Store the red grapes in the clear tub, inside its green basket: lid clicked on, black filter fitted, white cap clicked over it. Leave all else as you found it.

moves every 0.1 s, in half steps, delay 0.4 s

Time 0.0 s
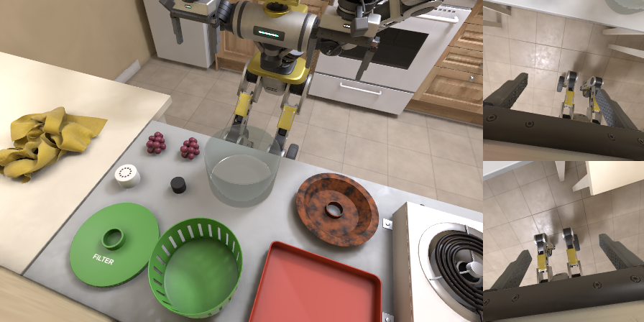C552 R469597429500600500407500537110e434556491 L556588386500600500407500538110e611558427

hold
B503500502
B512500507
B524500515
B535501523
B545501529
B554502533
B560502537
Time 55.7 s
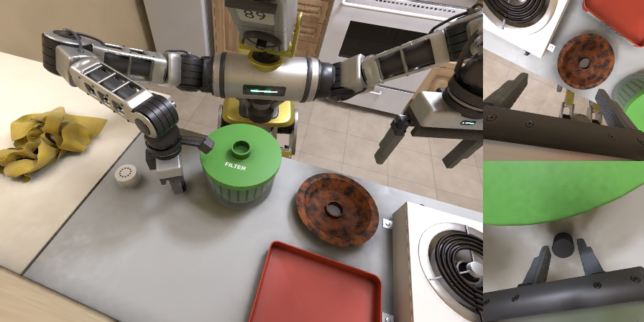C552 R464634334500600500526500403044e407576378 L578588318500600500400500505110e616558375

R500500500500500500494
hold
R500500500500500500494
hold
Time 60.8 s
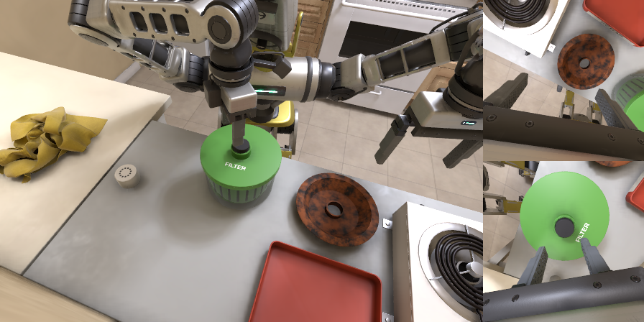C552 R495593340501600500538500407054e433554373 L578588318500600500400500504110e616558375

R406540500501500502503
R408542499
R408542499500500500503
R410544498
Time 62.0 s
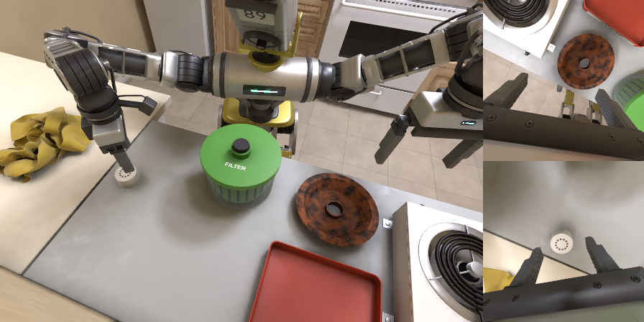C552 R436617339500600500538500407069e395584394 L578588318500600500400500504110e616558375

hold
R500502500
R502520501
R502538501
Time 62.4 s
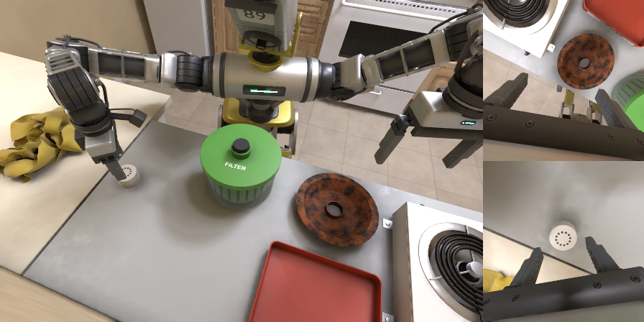C552 R430623339500600500538500407069e393589397 L578588318500600500400500504110e616558375

R500542500
R500538500500500500491
R502532501
R500524500
R500512500
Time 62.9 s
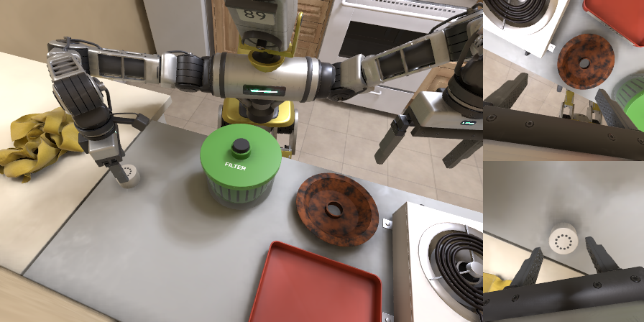C552 R431627339500600500538500407069e392591397 L578588318500600500400500505110e616558375

R500504500
hold
R500500500500500500460
R500500500500500500460
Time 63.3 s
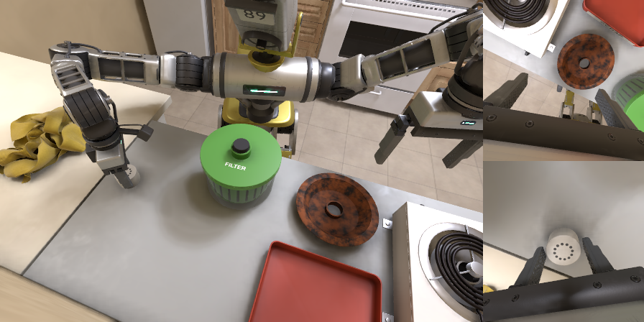C552 R431634339500600500538500407060e392593398 L578588318500600500400500505110e616558375

R500500500500500500460
R500500500500500500490
R500500500500500500490
R500500500500500500490
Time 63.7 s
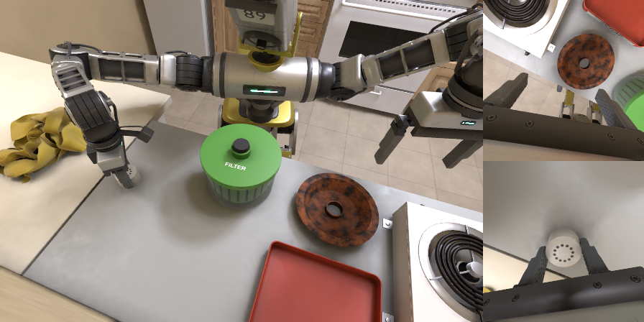C552 R431635339500600500538500407051e392594398 L578588318500600500400500505110e616558375

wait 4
R502472499
R506446500e508472493
R527428500
R546424501
R567430500
R580440501
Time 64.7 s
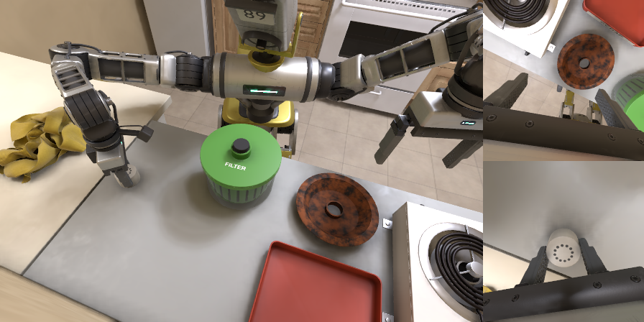C552 R431633339500600500538500407049e392593397 L578588318500600500400500505110e616558375

R586446501e542440466
R589448502e547440469
R589450502e551442468
R589452502
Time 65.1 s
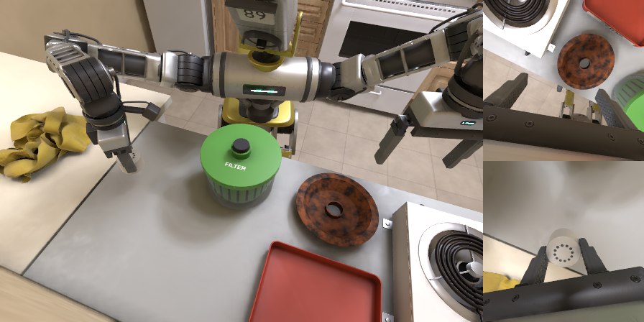C552 R440617339499600500538500407049e396583392 L578588318500600500400500504110e616558375

R590454502
R590458502
R592462501
R595468502
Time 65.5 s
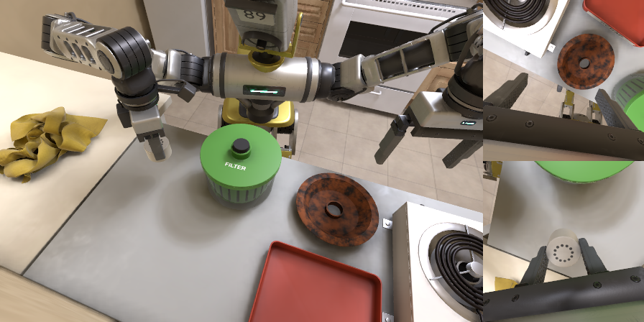C552 R459606339499600500538501407049e407570385 L578587318500600500400500505110e616558375

R597480502
R595492502e573470480
R580504501
R557510501
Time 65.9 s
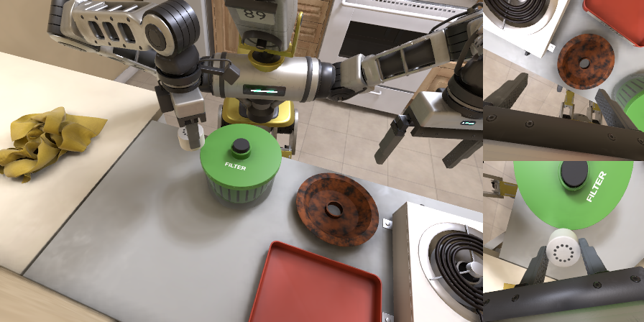C552 R479596340499600500538501407049e421559378 L578588318500600500400500504110e616558375

R529510499499500498500
hold
R500500500
hold
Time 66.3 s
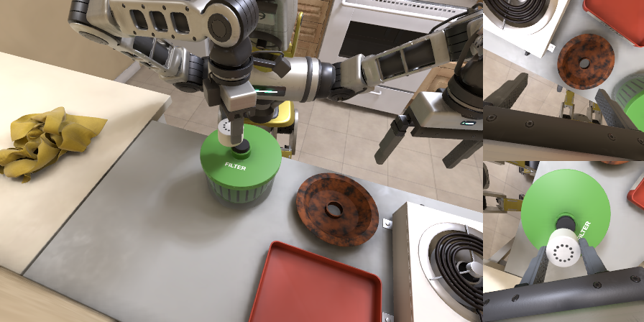C552 R499594340499600500538501407049e436553373 L578588318500600500400500504110e616558375

R500502500
R500508500
R500514500
R500518500
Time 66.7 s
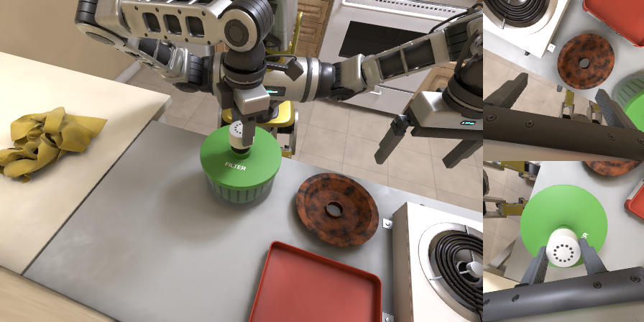C552 R503595340500600500538500407049e439553371 L578588318500600500400500505110e616558375

R500518500
R500518500
R500518500
R500518500
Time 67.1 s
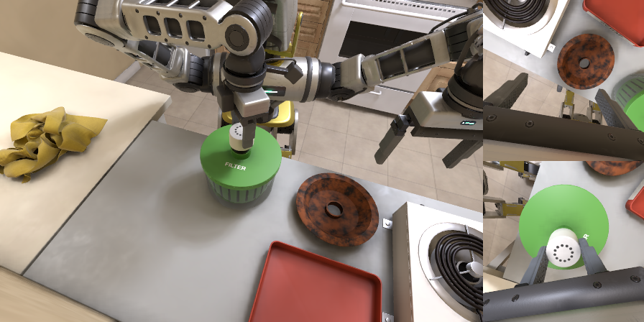C552 R503597340500600500538500407049e438553371 L578588318500600500400500505110e616558375

R500516500
R500520500
R500516500
R500510500
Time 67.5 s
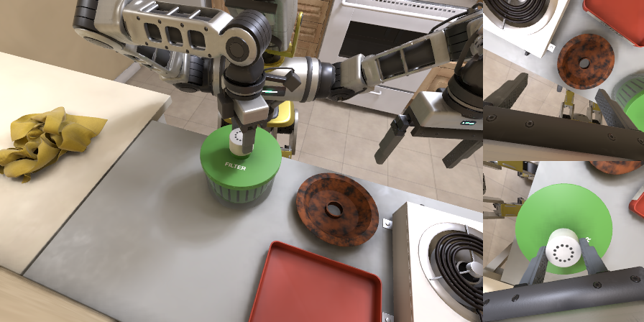C552 R503601340500600500538500407051e438554370 L578588318500600500400500504110e616558375

hold
hold
R500510500
R500520500
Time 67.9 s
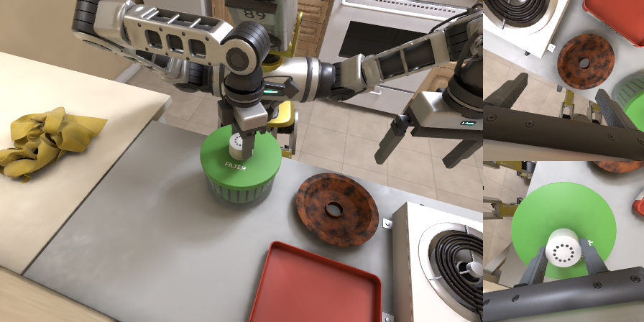C552 R503605340500600500538500407051e437555370 L578588318500600500400500504110e616558375

R500528500
R500536500
hold
R500536500
hold
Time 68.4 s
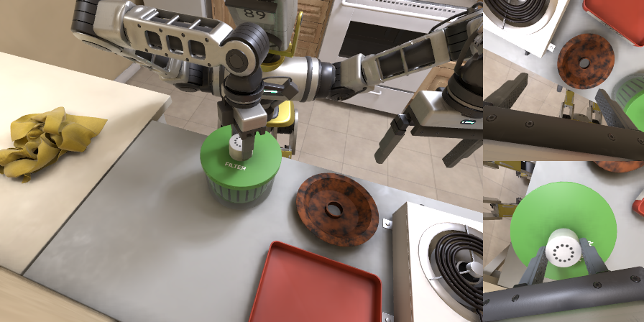C552 R503605340500600500538500407052e437555369 L578587319500600500400500505110e616558375

hold
R500520500
R500502500
R500490500
R499482498
R499482498
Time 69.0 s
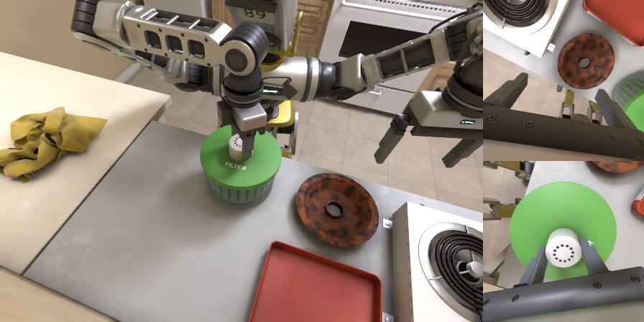C552 R503605340501600499538499407051e436555369 L578588319500600500400500504110e616558375

hold
hold
R500496500
R500498500
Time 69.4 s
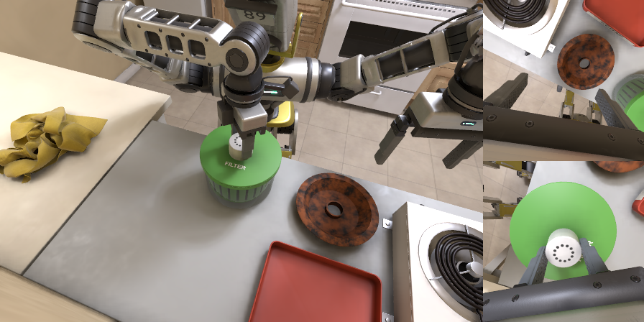C552 R502604340500600501538501408051e437555369 L578588318500600500400500504110e616558375

R500506500
R500516500500500500515
R500512500
hold
hold
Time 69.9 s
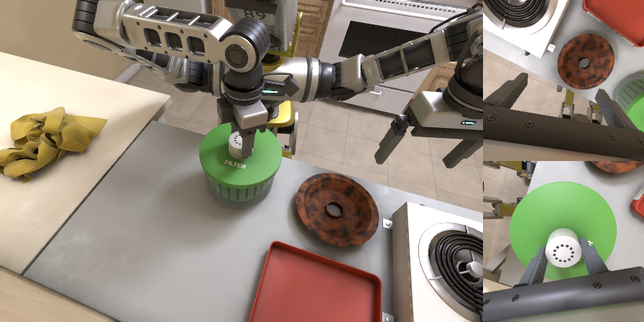C552 R502603340500600500538500407051e437555370 L578587318500600500400500505110e616558375

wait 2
R498476501
R492450502500500500508
R471440509
R444446515500500500517
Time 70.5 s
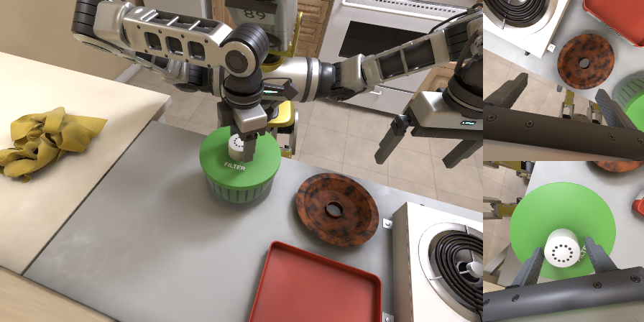C552 R502605340500600500538500407066e437555369 L578588318500600500400500505110e616558375

R423466521e443504540
R413486524500500500510
R410500526
R409508524501500502510
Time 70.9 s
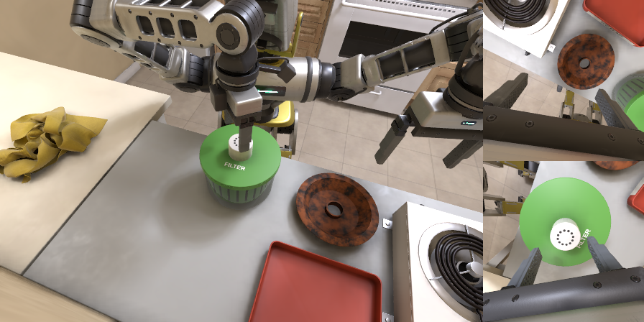C552 R498595341500600500538500407085e436554372 L578588318500600500400500504110e616558375

R411516523
R415520524500500500505
R431518519500500500500
R450514515
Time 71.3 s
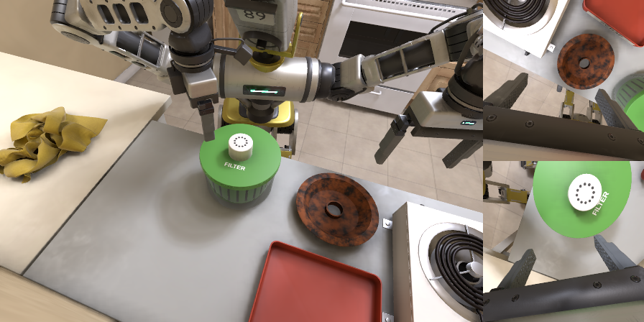C552 R479592346500600500538500407105e421557380 L578588318500600500400500505110e616558375

R475510508
hold
hold
hold
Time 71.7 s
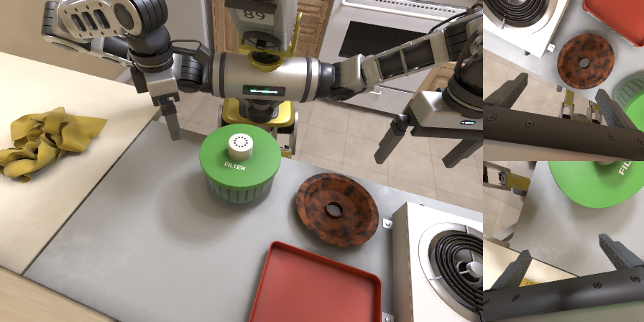C552 R463596351501600500538500408110e408566388 L578587319500600500400500505110e616558375

hold
hold
hold
hold
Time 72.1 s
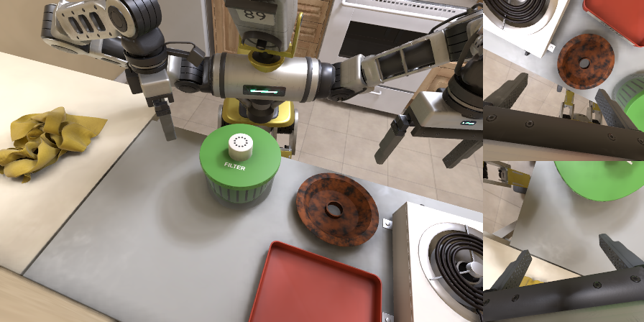C552 R461597351500600500538500408110e405568390 L578588318500600500400500504110e616558375

hold
hold
hold
hold
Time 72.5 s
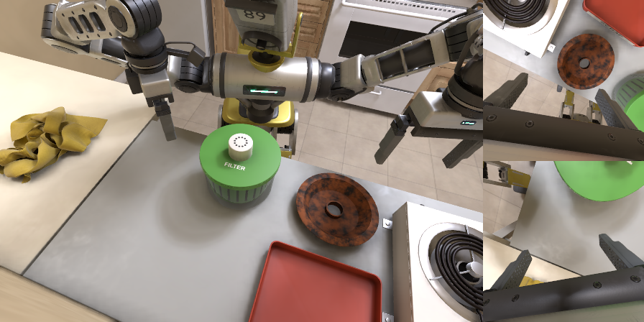C552 R461597351500600500538500408110e405568390 L578588318500600500400500505110e616558375

hold
hold
hold
hold
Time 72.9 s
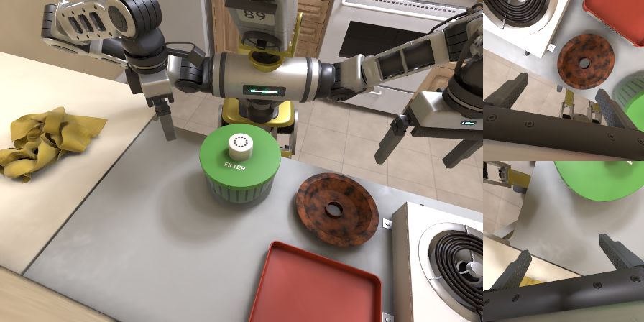C552 R461597351500600500538500408110e405568390 L578588318500600500400500505110e616558375

done
